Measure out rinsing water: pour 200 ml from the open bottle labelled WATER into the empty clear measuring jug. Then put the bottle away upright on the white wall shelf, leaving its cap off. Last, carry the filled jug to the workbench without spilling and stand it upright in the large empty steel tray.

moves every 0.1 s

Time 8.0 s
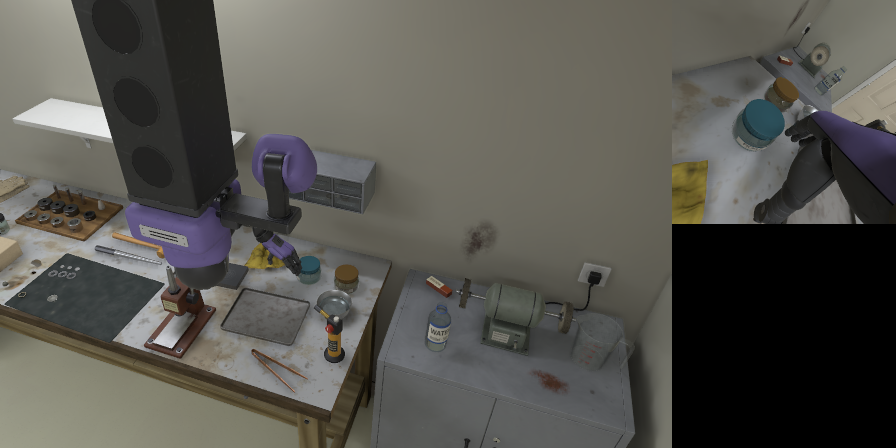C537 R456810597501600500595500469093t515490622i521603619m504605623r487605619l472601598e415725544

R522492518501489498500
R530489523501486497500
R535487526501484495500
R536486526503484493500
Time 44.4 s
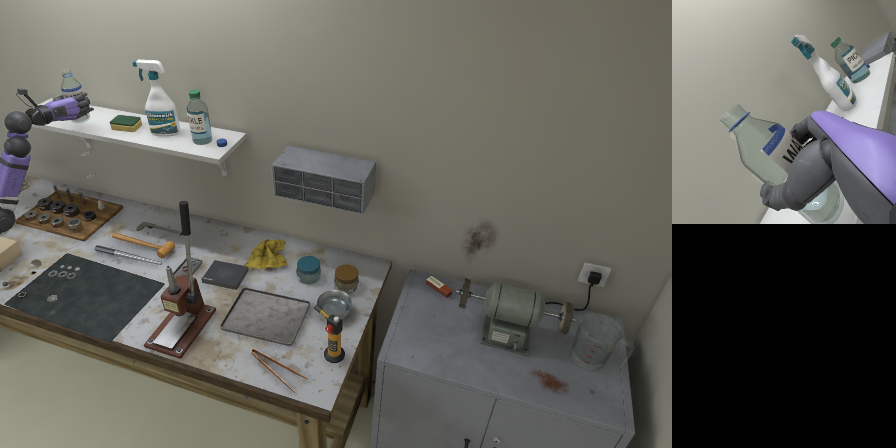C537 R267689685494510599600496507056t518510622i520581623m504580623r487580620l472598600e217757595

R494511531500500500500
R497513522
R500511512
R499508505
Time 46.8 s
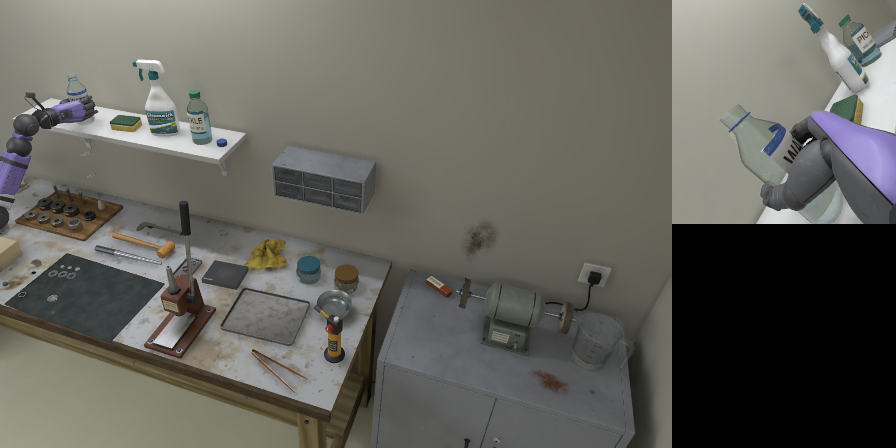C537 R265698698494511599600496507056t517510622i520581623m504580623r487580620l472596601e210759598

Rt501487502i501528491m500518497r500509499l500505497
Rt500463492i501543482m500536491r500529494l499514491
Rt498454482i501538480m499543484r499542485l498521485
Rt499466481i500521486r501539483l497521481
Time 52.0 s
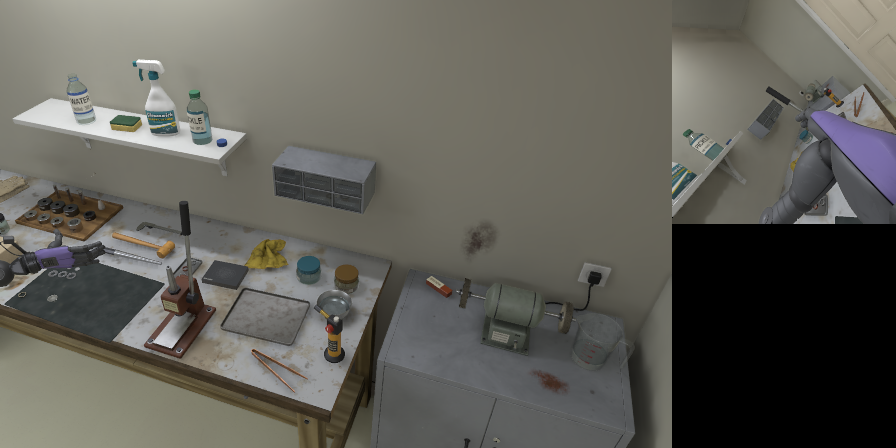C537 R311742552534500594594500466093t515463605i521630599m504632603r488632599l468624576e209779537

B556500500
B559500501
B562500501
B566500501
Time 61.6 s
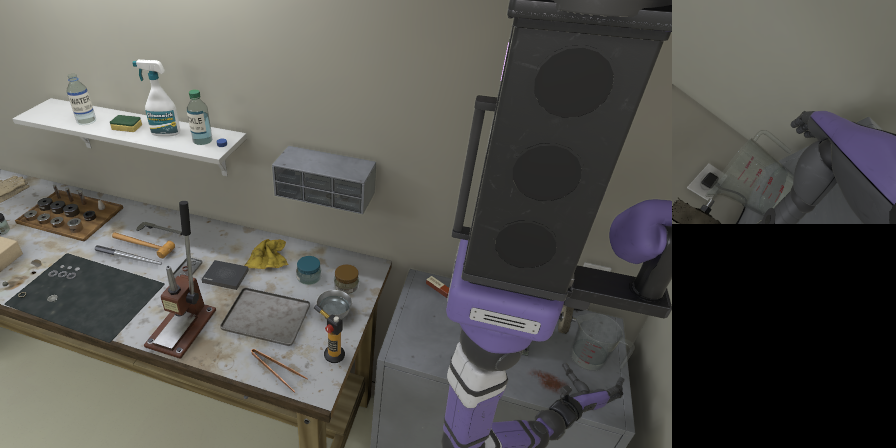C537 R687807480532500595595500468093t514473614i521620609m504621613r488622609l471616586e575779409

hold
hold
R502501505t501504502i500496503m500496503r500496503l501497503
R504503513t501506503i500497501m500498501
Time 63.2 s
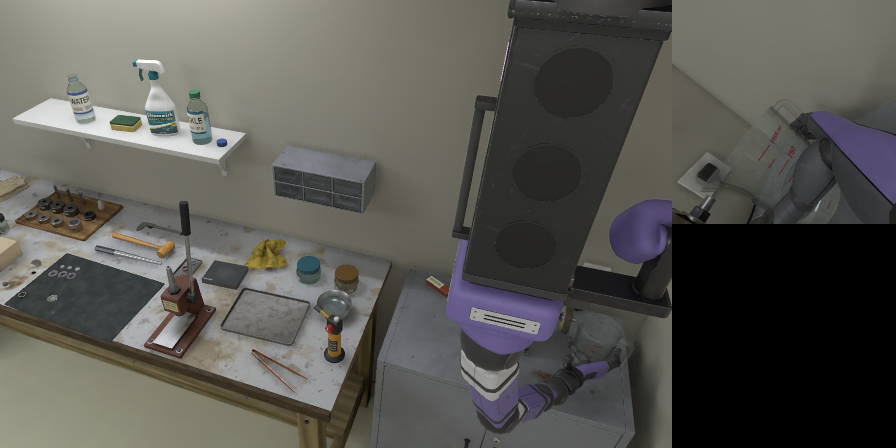C537 R699811508532500595595500468093t515478616i521616612m504618616r488618612l471613590e598774426

hold
hold
Rt500504501i500494503m500495503r500496503l500496504
Rt500505502i500493504m500494503r500495503l500495504
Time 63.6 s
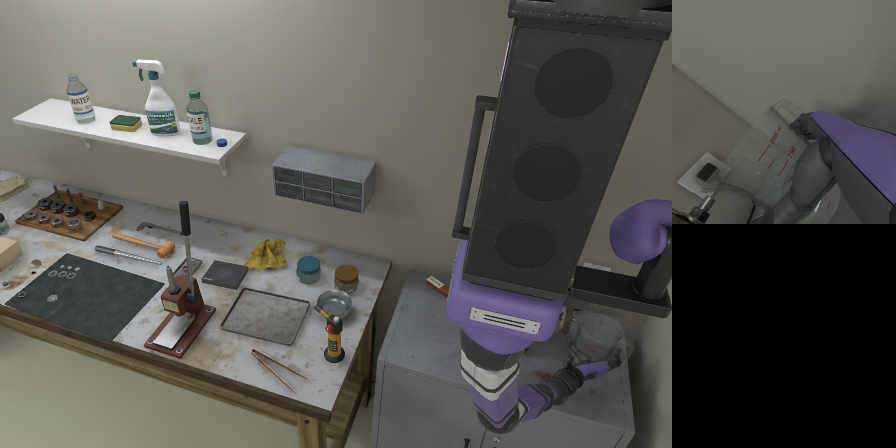C537 R700811508532500595595500468093t515478616i521615612m504617616r488617613l471612590e598774426

Rt500505502m500494503r500495503
Ri500496503m500495503r500495503l500495503
Ri500501499m500496503r500496503l500495504
Rt500501501m500496503r500496503l500495504
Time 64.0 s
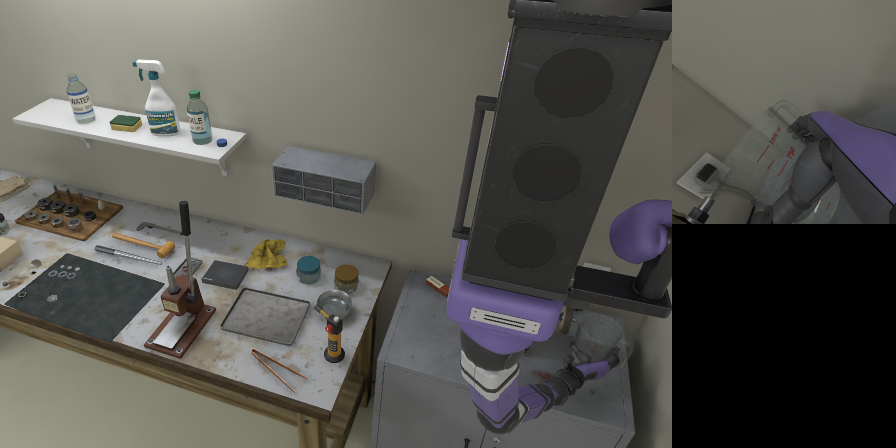C537 R700811508532500595595500468093t515483618i521610616m504610620r488611616l471606595e598774426

Rt500502502m500495503r500494503l500496503
Rt500504502m500499500r500492502l500495503
Rt500504502i500501500m500500499r500497501
Rt500506502
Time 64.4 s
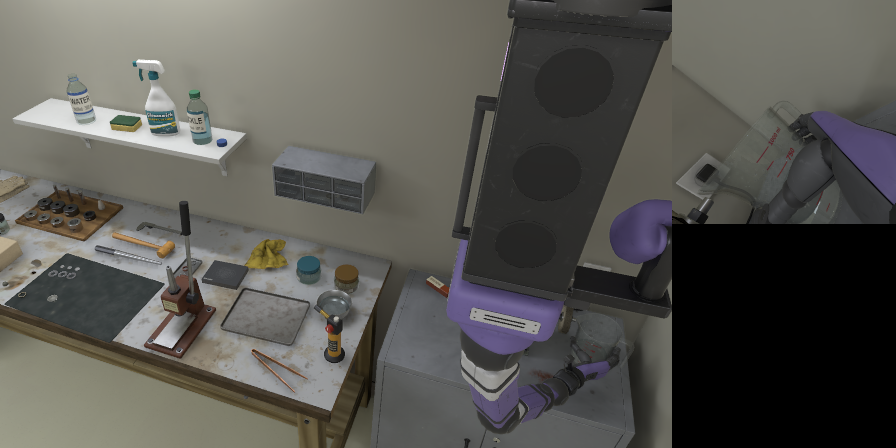C537 R700811508532501595595500468093t515486620i521612614m504609621r488607619l471600599e598774426

Rr500501500
Rt500505501i500497501m500498501r500499501l500502499
Rt500518503i500491503m500493502r500495502
Rt500531502i500486504m500489502r500492503
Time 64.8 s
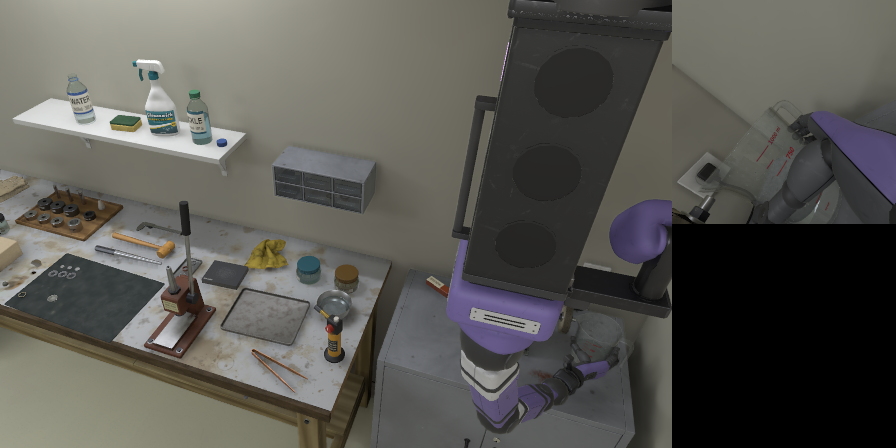C537 R699811508532501595595500468093t515489621i521610615m504609621r488609618l471601599e598774426

Rt500534502i500486504m500488502r500491503
Rt500535501
hold
hold
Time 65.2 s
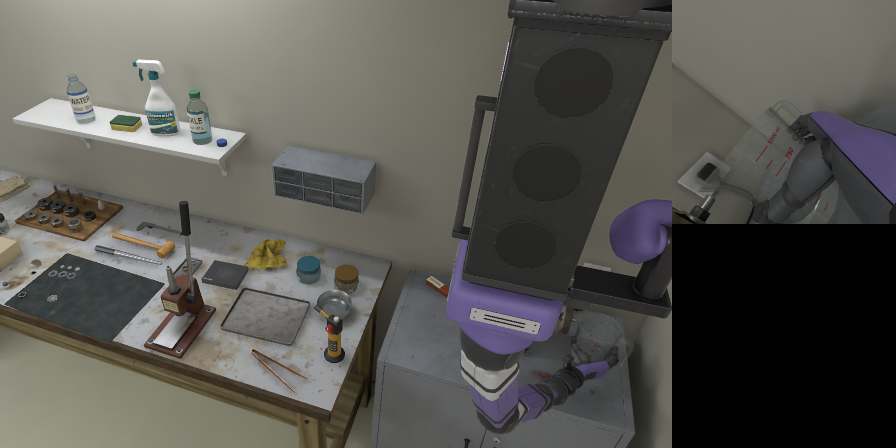C537 R699811508532501595595500468093t516490621i521608615m504608621r488607619l471601599e598774426

R500496497
R499491494
R498483488501500500500
R497475484
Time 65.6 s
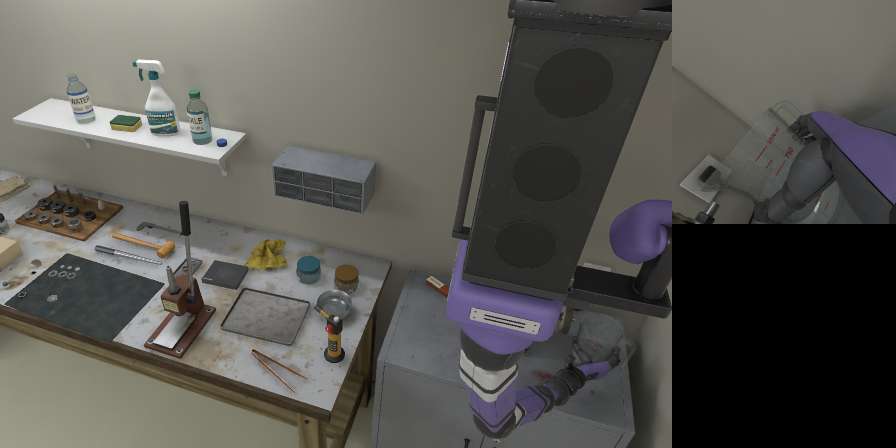C537 R699809506532501595595500468093t515491622i521609615m503608621r487608619l471601599e594776423

R496468476
R495463471
R495461466t500532500i500486504m501487502r501491503
R494460464501500499500
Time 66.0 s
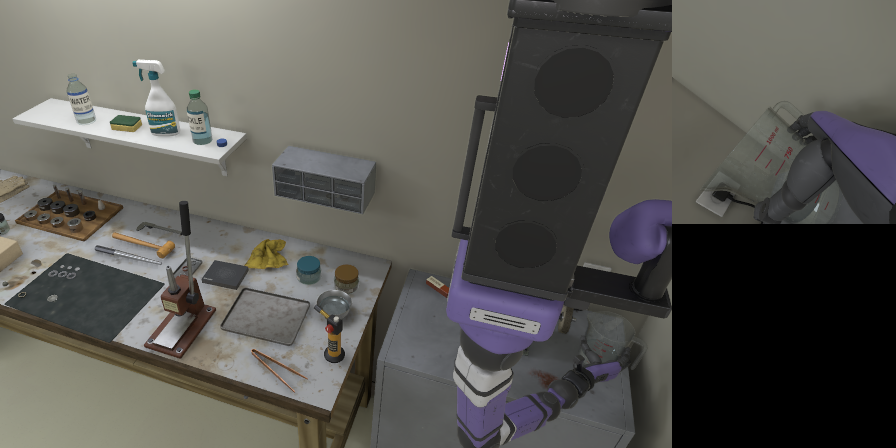C537 R697795495532501595595501468093t515492622i521609615m503609621r487608619l471601599e583779414

R493459464
R492459464
R490459465
R489460466
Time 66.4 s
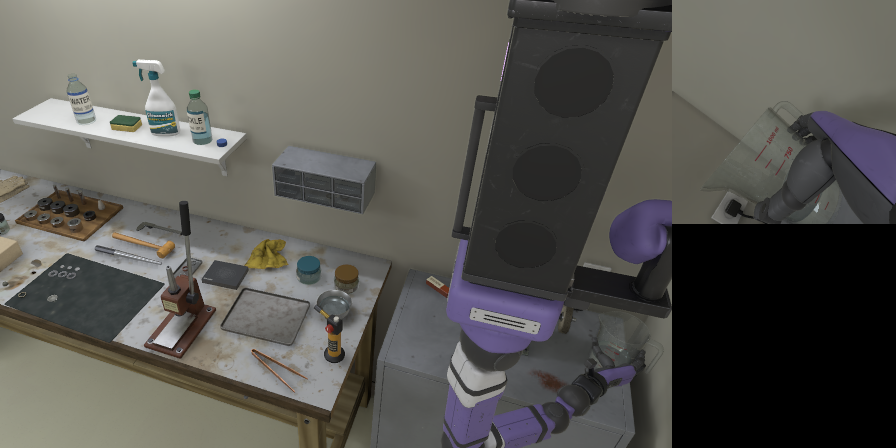C537 R693776477532500595595500468093t515492622i520609615m503609621r487608619l471601599e573779408

R488460469
R488461471
R488467476t499532500m502487502r501490503
R490474482
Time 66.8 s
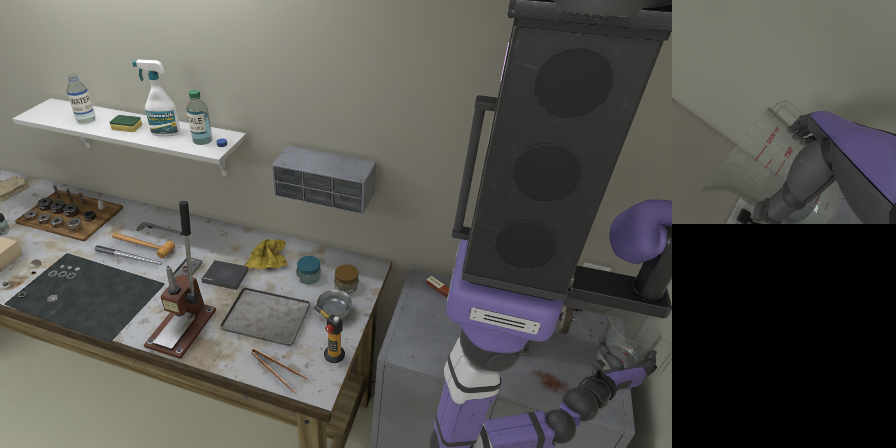C537 R688760464532500595595500468093t515492622i520609615m503609621r487608619l471601599e567779408

R494481488
R497487493
R498494497
hold
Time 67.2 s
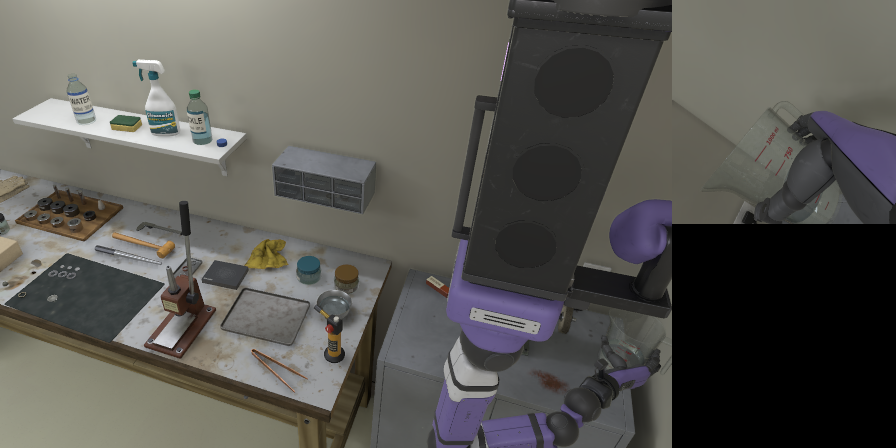C537 R685755461532500595595500468093t515492622i520609615m503609621r487608618l471601599e566779408

hold
R501499500
hold
B497500500
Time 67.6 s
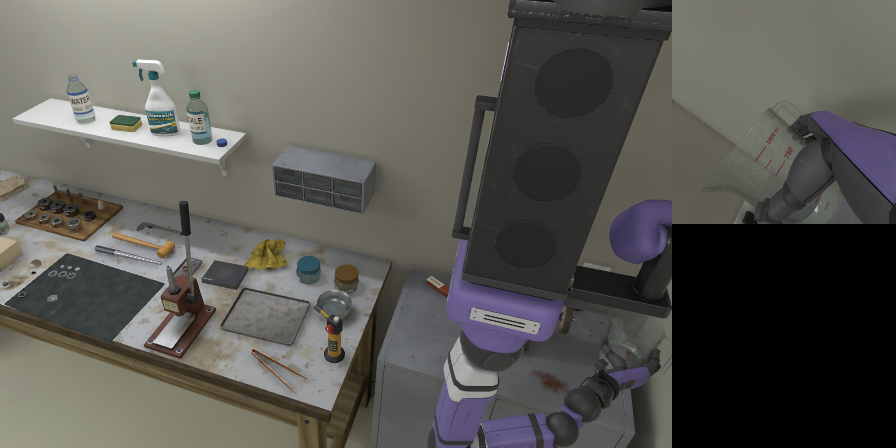C537 R685755461532500595595500468093t515492622i520609615m503609621r487608618l471601599e566779408

B493500500
B488500500
B483500500
Rt499531500 B479501500
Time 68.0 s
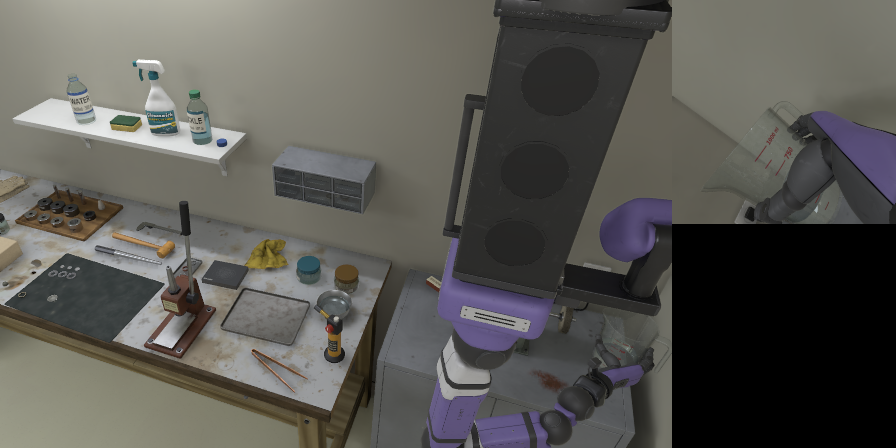C537 R681755462531500595595500469093t515492622i520609615m503609621r487608618l471601599e562779410

B474501500
B469501500
B465501500
B461501500
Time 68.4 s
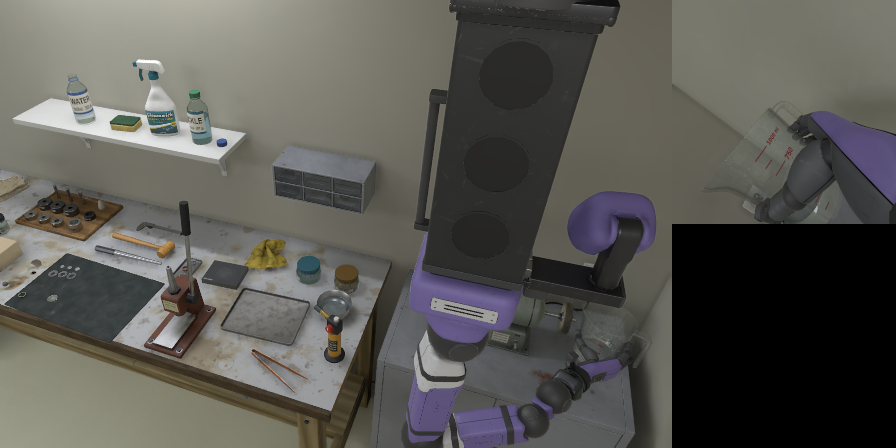C537 R669755467531500595595500469093t514492622i520609615m503609621r487608618l471601599e549779414

B457501500
B453501500
B449502500
B445502500
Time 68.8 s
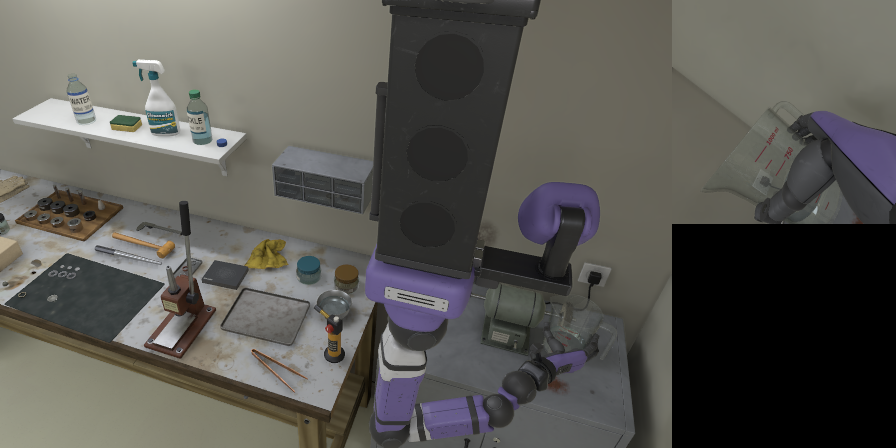C537 R650755473531500595595500469093t514492622i520609615m503609621r487608618l471601599e530779421

B442501500
B439501500
B437502500
B435502500
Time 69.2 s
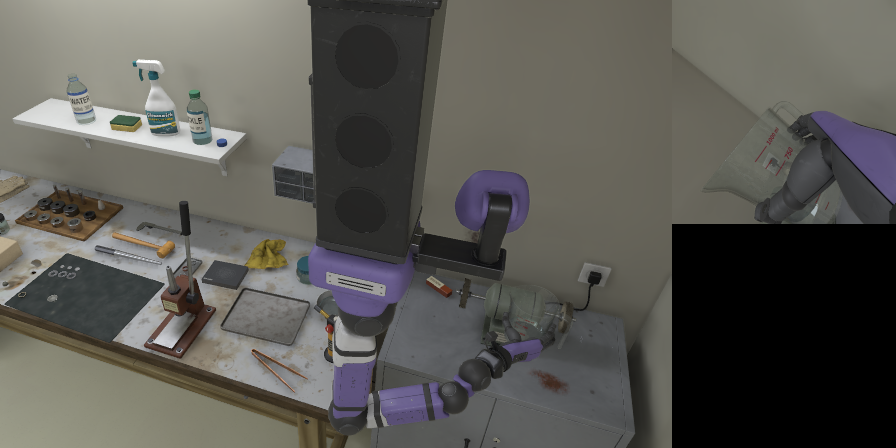C537 R625755482531500595595500469093t514492622i520609615m503609621r487608618l471601599e505779430

B432502500
B430502500
B428502500
B427502500
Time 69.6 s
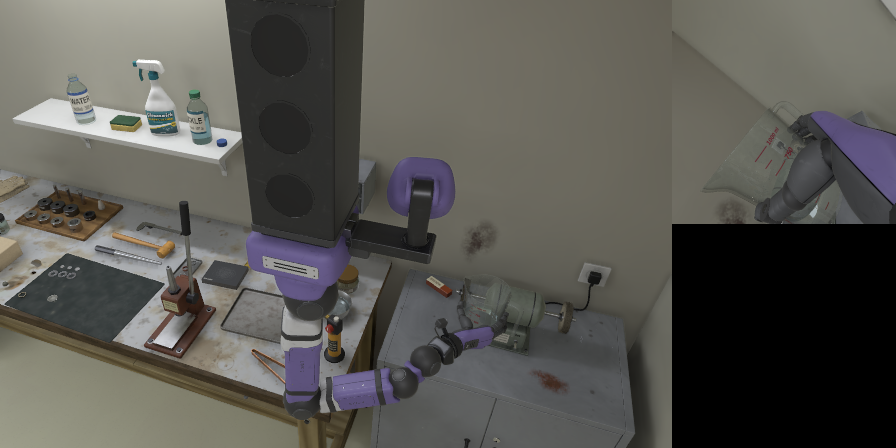C537 R596755492531500595595500469093t514492622i520609615m503609621r487608618l471601599e477779440

B426502501
Rt500530500i500485504m501486502r502489503 B426502501
B426503500
B425503500
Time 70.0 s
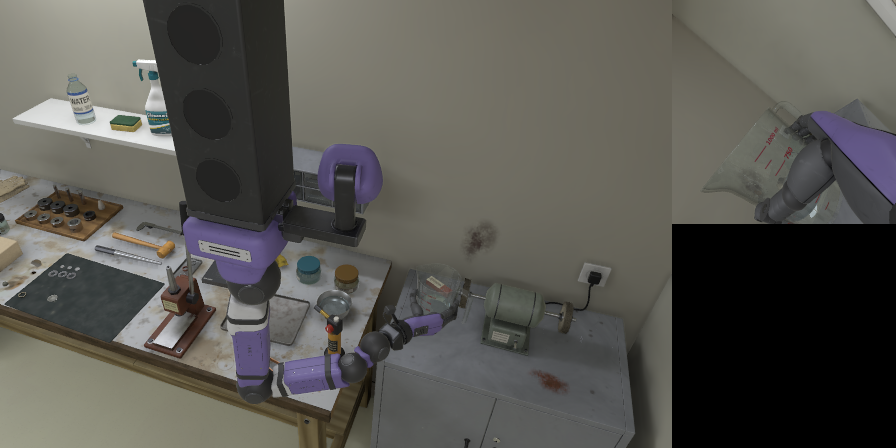C537 R565755503531500595595500469093t514491622i520609615m503609621r487608618l471601599e446779451

B425502500
Rr501490503 B426502500
B428502500
B429502500
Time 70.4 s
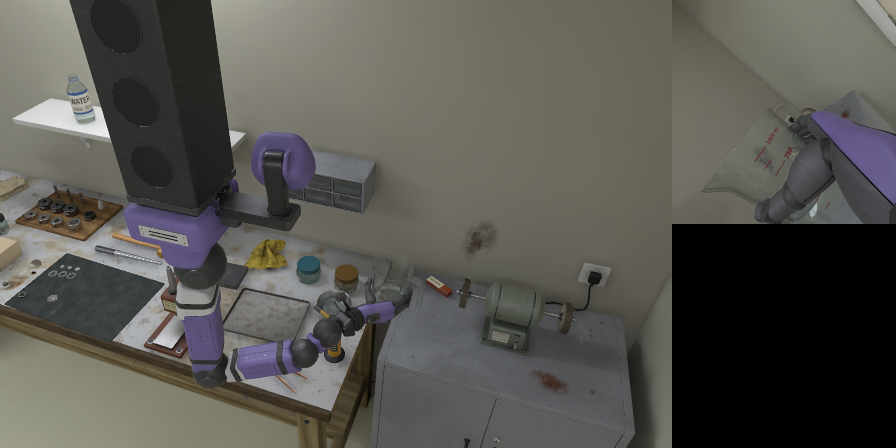C537 R535755514531500595595500469093t514491622i520609615m503609621r487608618l471601599e416779461

B430502500
B431502500
B434502500
B437502500
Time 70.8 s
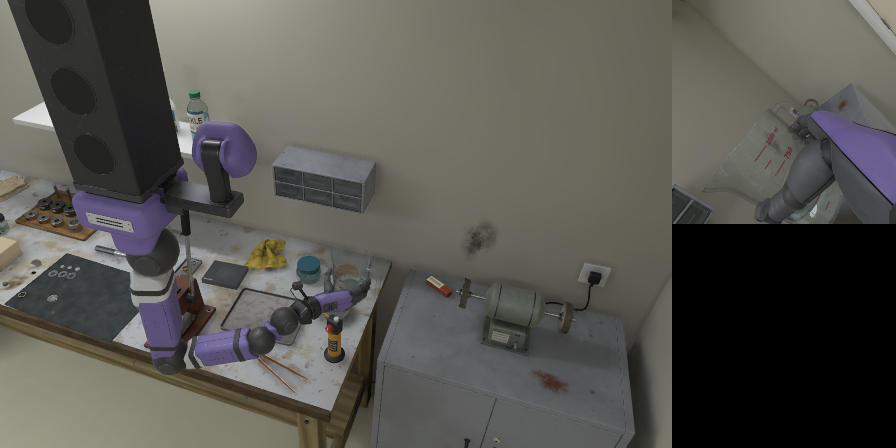C537 R506755524531500595595500469093t514491622i520609615m503609621r487608618l471601599e387779471

B439502500
B442502500
B445501500
B449501500
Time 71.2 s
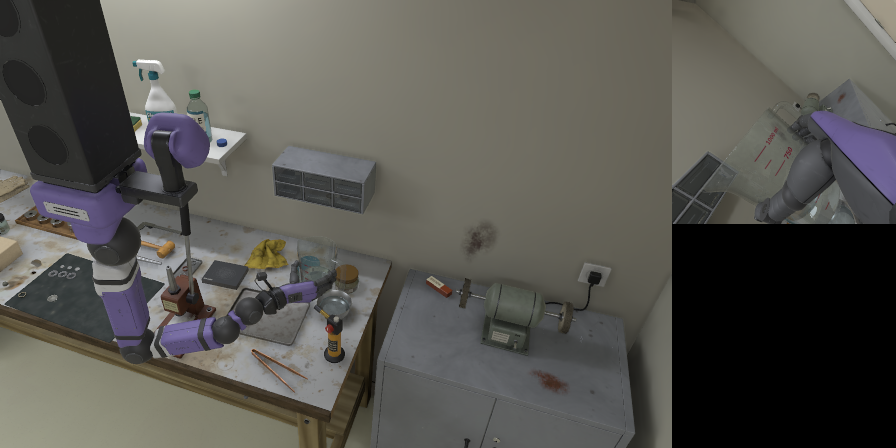C537 R482755532531500595595500469093t514491622i520609615m503609621r487608618l471601599e363779480

B453502500
Rt501529500 B457502500
B460501500
B464501500
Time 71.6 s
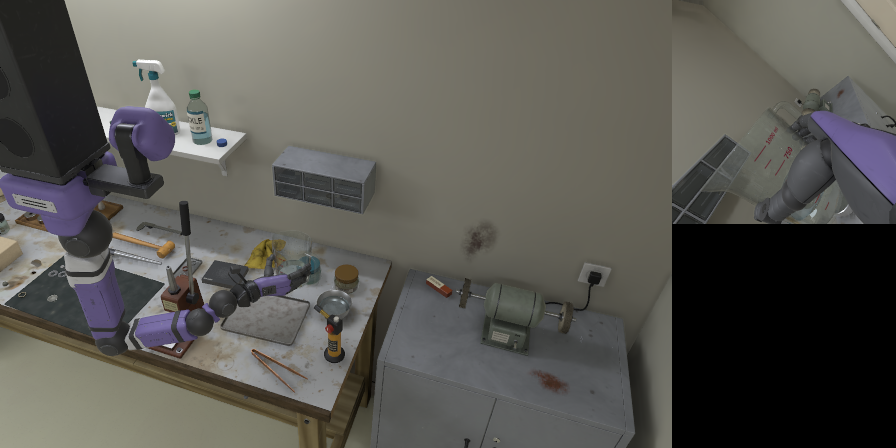C537 R464755539531500595595500469093t515491622i520609615m503609621r487608618l471601599e345779486

B469501500
B474501500
B479501500
B483500500
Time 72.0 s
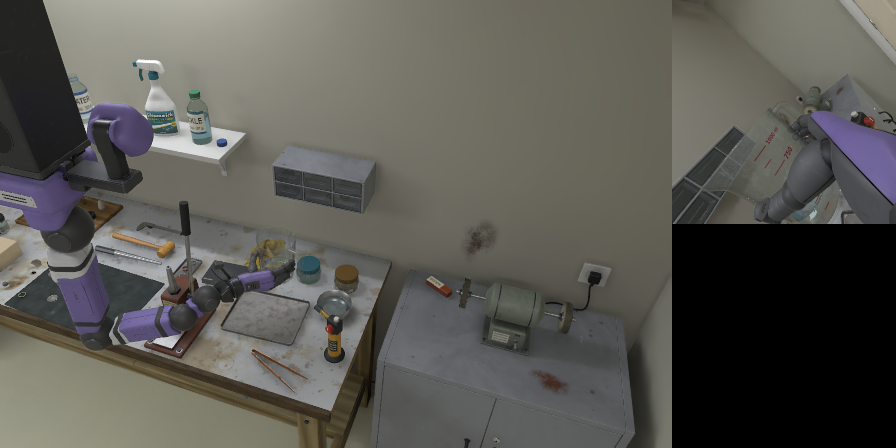C537 R453755543531500595595500469093t515491622i520609615m503609621r487607618l471601599e334779490

B488500500
Rt499529500r501489503 B493500500
hold
hold
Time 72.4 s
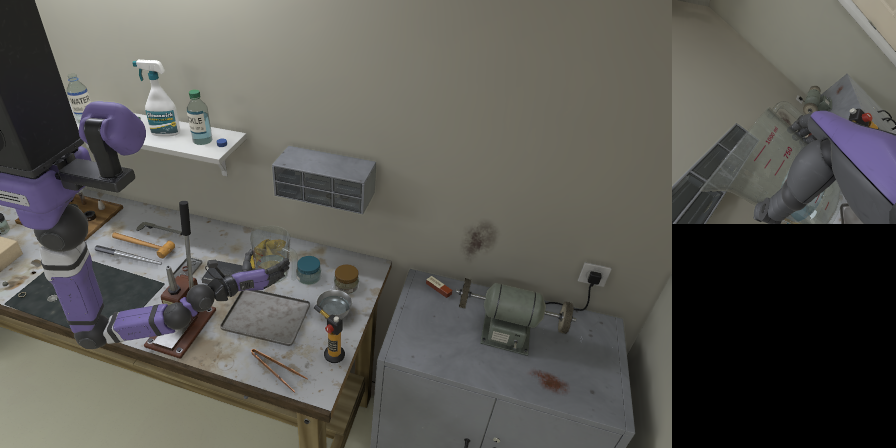C537 R450755544531500595595500469093t515491622i520609615m503608621r487607618l471601599e330779491

hold
hold
R500500500
R499504501
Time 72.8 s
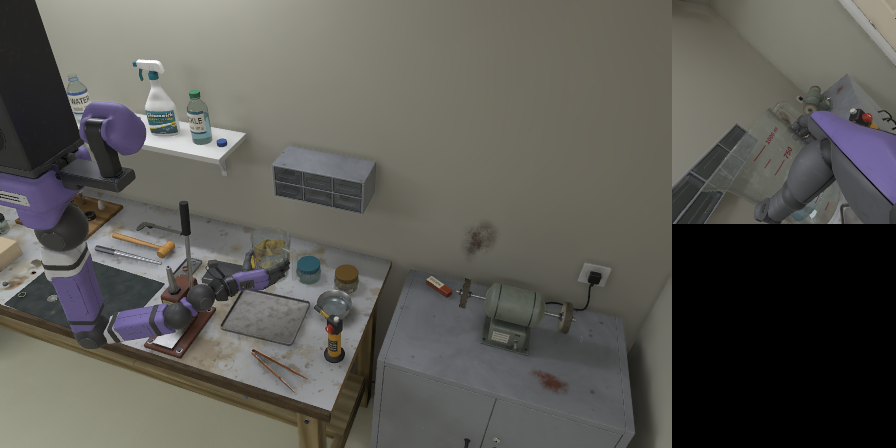C537 R450755544531500595595500469093t515491622i520609615m503608621r487607618l471601599e330779491

R497509502500499500500
R494517504500497500500
R492525505500496500500t498528500i501485504
R490534507500496500500
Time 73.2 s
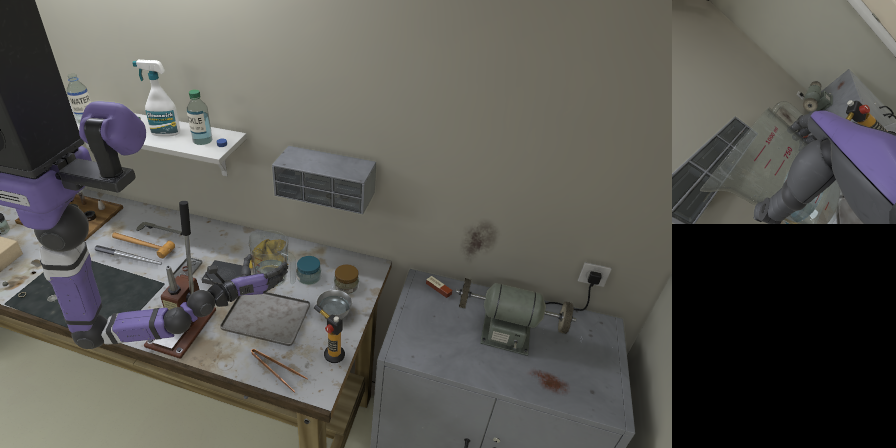C537 R447762545528500596596500472093t515491622i520609615m503608621r487607618l471601599e328779491

R488541509500496500500
R486547510500496500500
R486549509500497500500
R488548508500497500500
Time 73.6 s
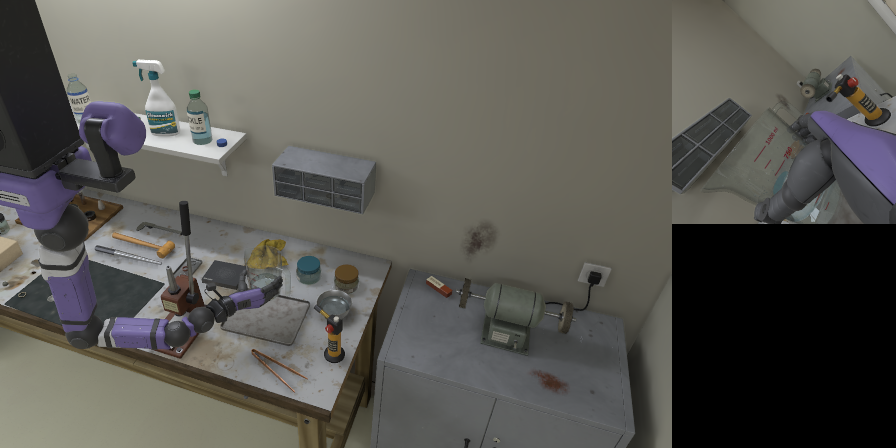C537 R441782549523500597597500477093t515491622i521609615m503608621r487607618l471601599e324778491

R490547507
R493542505500498500500
R494537504
R497528502
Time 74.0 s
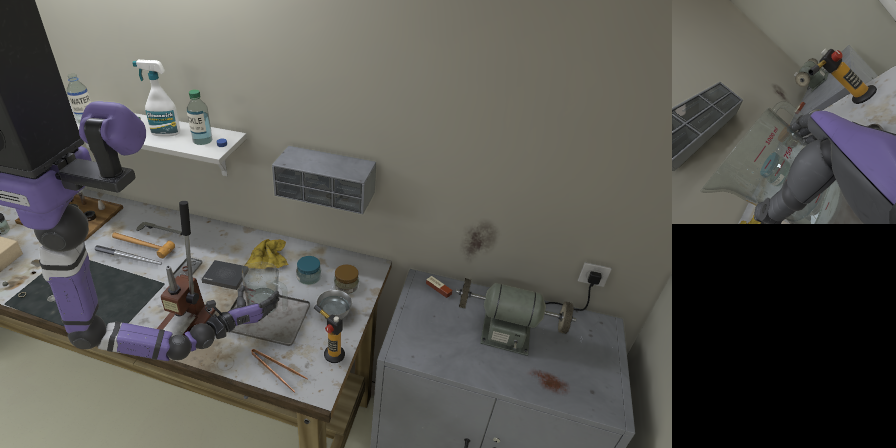C537 R438801552520500598598500480093t514491622i521609615m503608621r487607618l471601599e326778491

R497521502
R499512501
R500506501
hold
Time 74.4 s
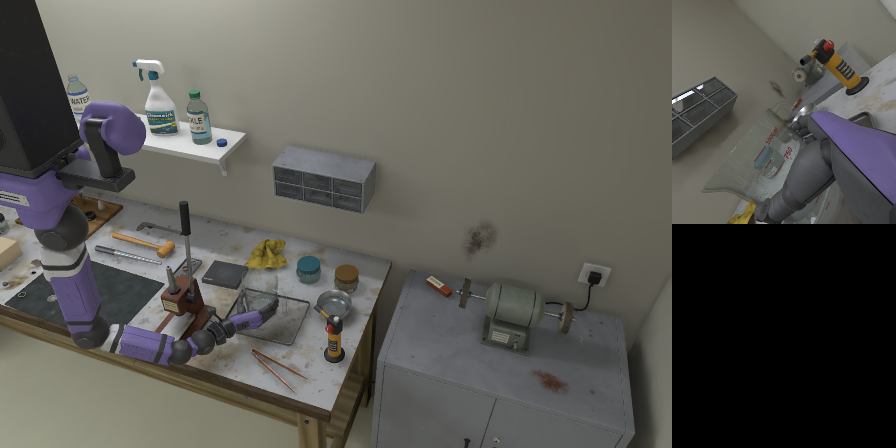C537 R437807552520500598598500480093t514491622i521609615m503608621r487607618l471601599e328779491

hold
hold
hold
R500500500
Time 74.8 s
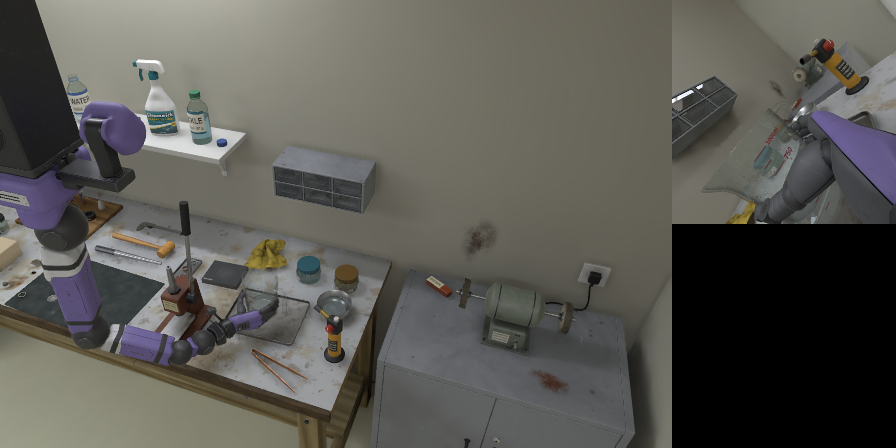C537 R437807552520500598598500480093t514491622i521609615m503608621r487607618l471601599e328779491

R500502500
R500504500t499527500i500486504m502486502r500488503
R501505500
R501505500
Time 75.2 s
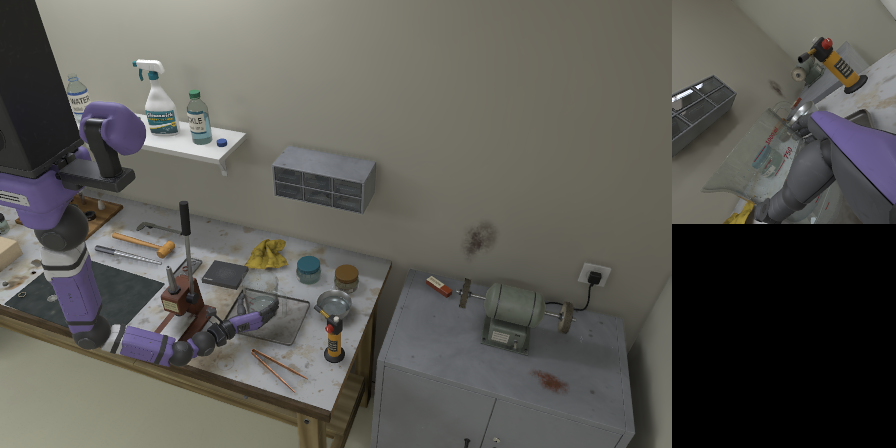C537 R437809552520500598598500480093t514491622i521609615m503608621r487607618l471601599e329779491

R500505500
R500505500r501490503
R500506500
R500499500
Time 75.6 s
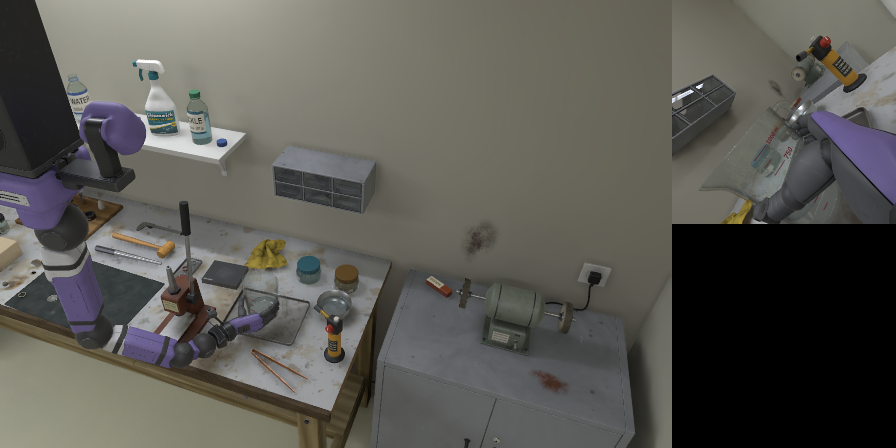C537 R437811552520499598598499480093t517491622i522609615m505608621r488607618l471601599e331779491

hold
hold
hold
hold
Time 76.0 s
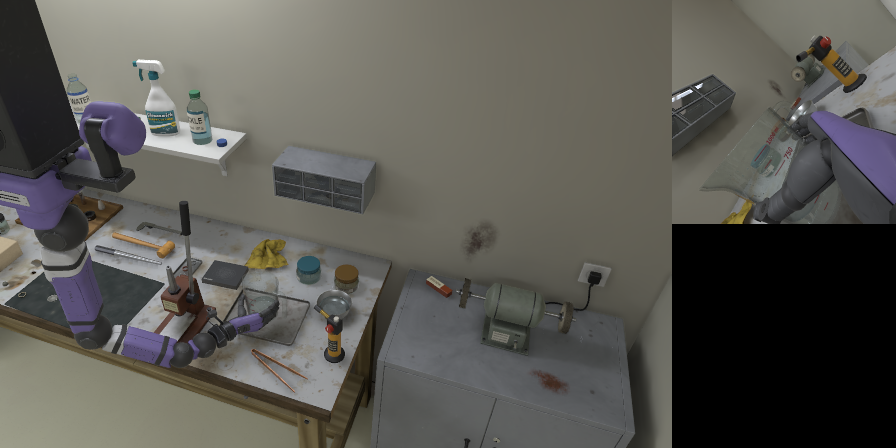C537 R437810552520500598598500480093t516491622i521609615m504608621r488607618l471601599e330779491

hold
Rt498518502i500491503m501491502r500493502
Rt499504501i500498501m500498501r500498501
Rt500499499i500501499m500501499r500501499l500501499
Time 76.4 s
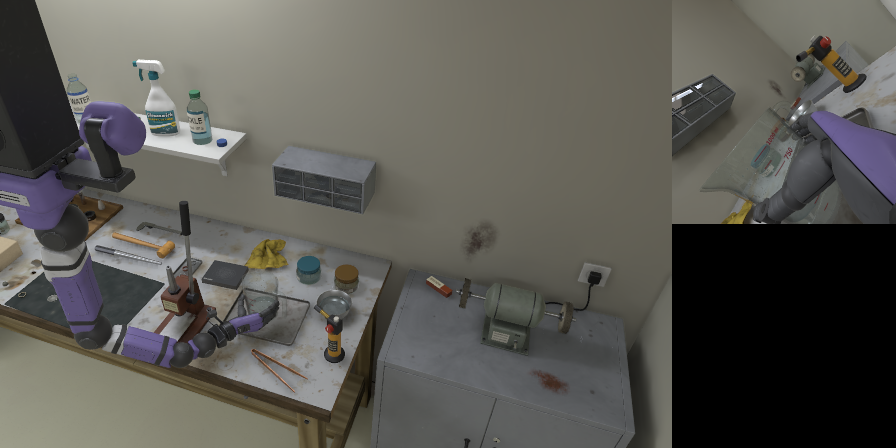C537 R437810552520500598598500480093t515490622i521609615m504608621r487607618l471601599e330779491

Rt501499499i500503498m500503498r500503498l500503498
Rt501498498i500504497m500504497r500503498l500504497
Rt501496497i500506496m500505496r500506497l500507495
Rt503487494i500508495m500507495r500508495l500509493
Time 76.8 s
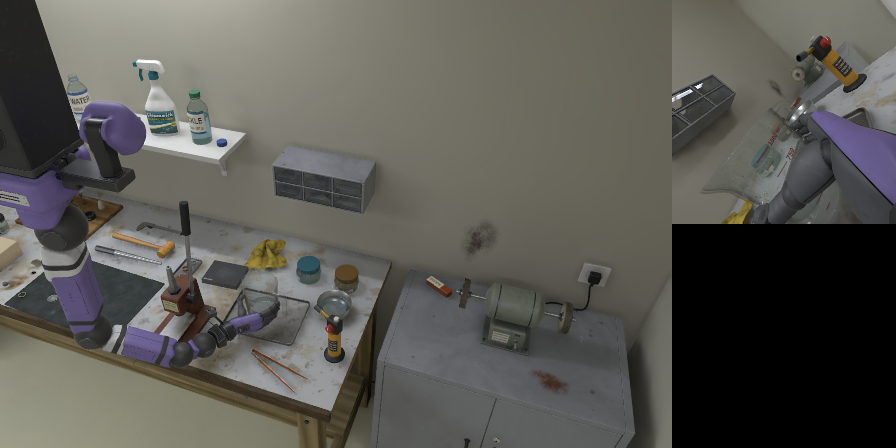C537 R437810552520500598598500480093t515487620i521613612m504613618r487611616l471606595e330779491

Rt501489495i500505497r500507496l500508494
Rt498493497i500501500
Rt498499499r500502499
hold
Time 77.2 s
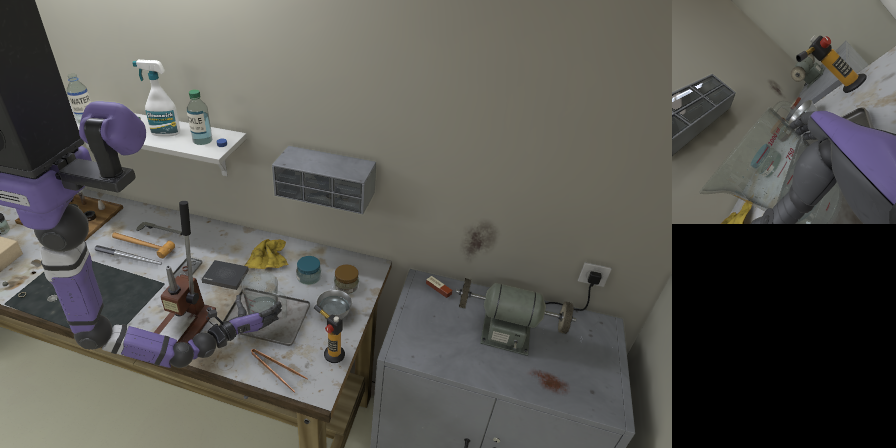C537 R437810552520500598598500480093t515477616i521618610m504618615r487618612l471613589e330779491

hold
hold
hold
R499500499
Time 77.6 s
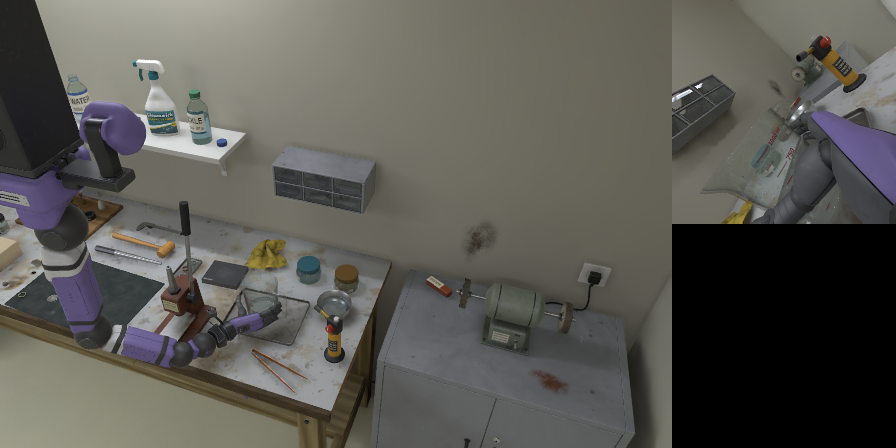C537 R437810552520500598598500480093t515477616i521617611m504618615r487618612l471614589e330779491

R497499496
R493498490
R489497483
R487496476
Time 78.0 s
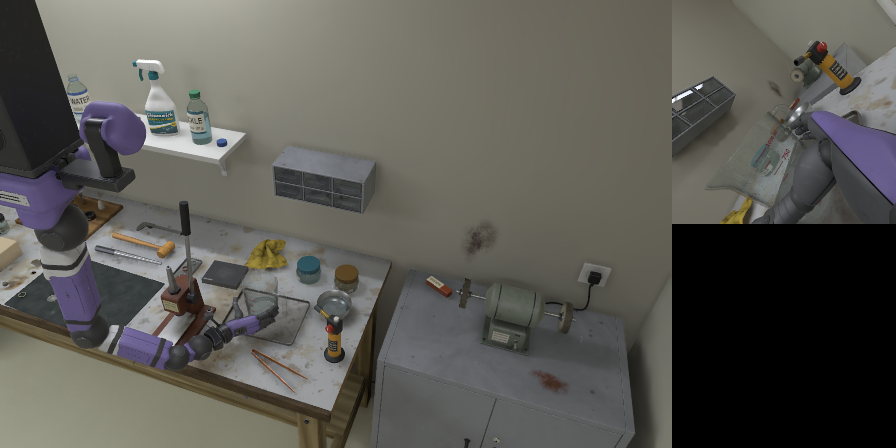C537 R435810549520500598598500480093t515477616i521617611m504618615r487618612l471614589e327779492

R487493469
R488490463500499500500
R490487459
R492486460
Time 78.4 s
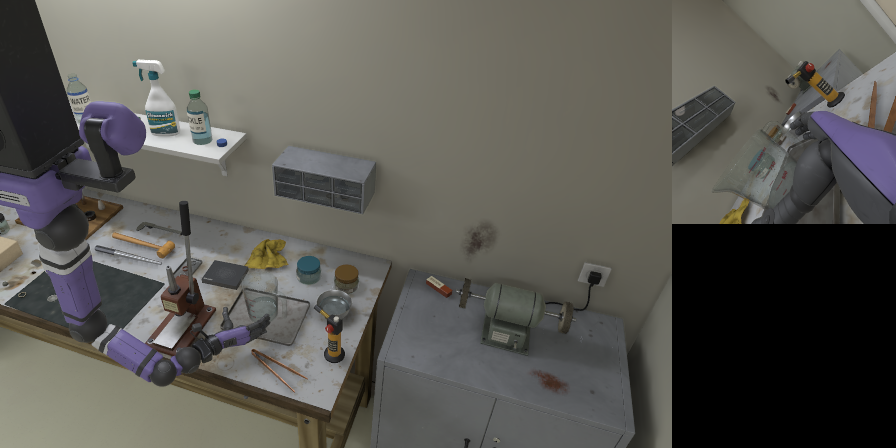C537 R429806532520500598598500480093t515477616i521617611m504618615r487618612l471614589e325778497

R494489470
R497493481
R499497492
R500499498
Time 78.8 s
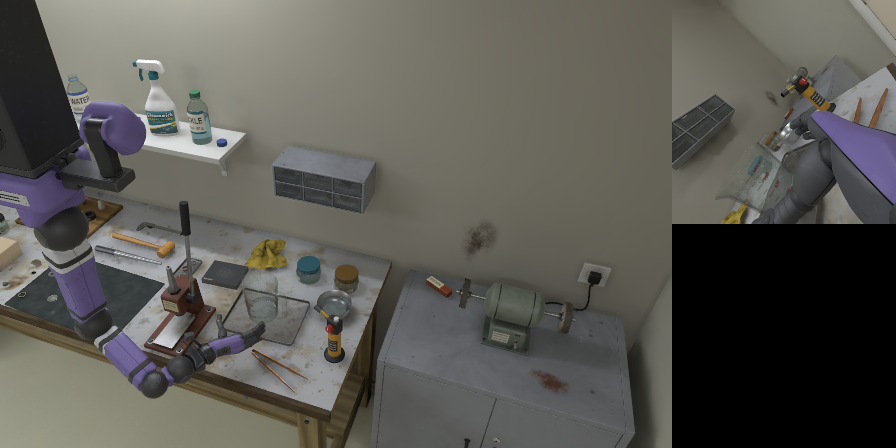C537 R427802523519500598598500481093t515477616i521617611m504618615r487618612l471614589e328778499

hold
hold
hold
hold
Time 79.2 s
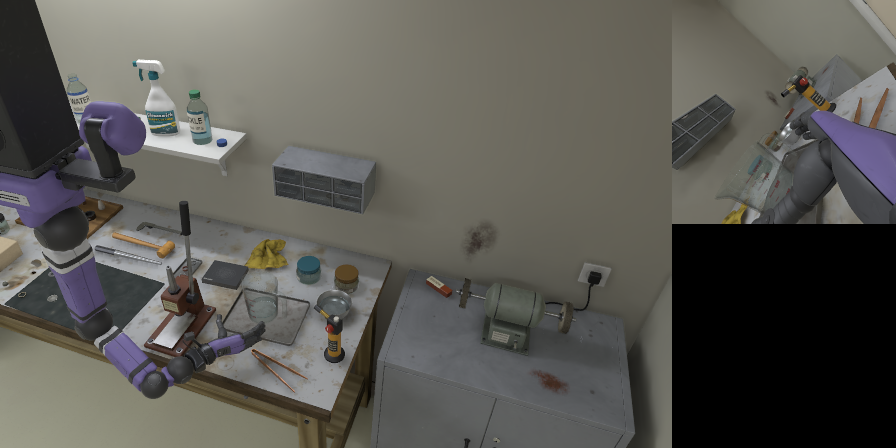C537 R427802523519500598598500481093t515477616i521617611m504618615r487618612l471614589e328778499

hold
hold
hold
hold
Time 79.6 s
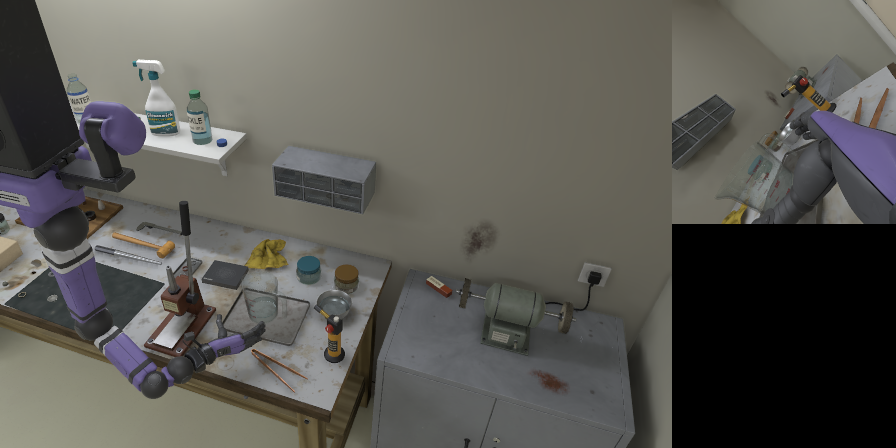C537 R427802523519500598598500481093t515477616i521617611m504618615r487618612l471614589e328778499

hold
hold
hold
hold
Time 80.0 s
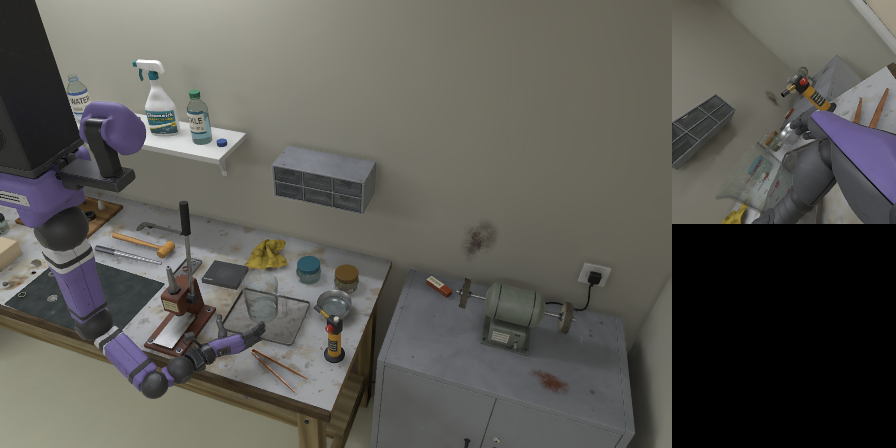C537 R427802523519500598598500481093t515477616i521617611m504618615r487618612l471614589e328778499

hold
hold
hold
hold
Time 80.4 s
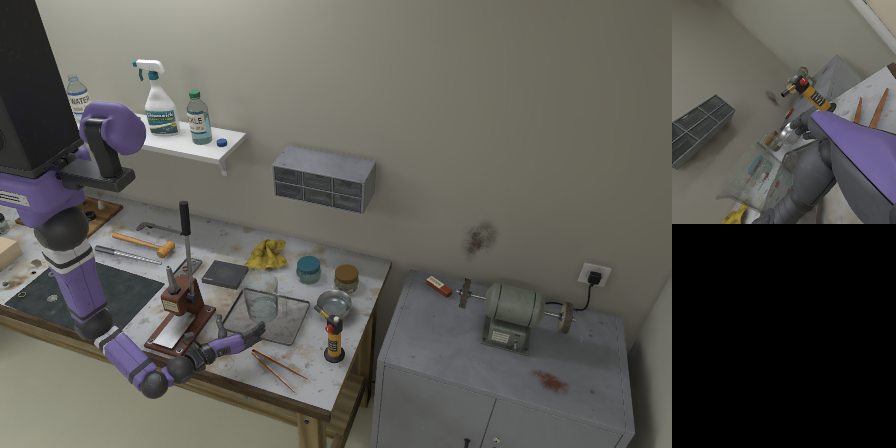C537 R427802523519500598598500481093t515477616i521617611m504618615r487618612l471614589e328778499

done
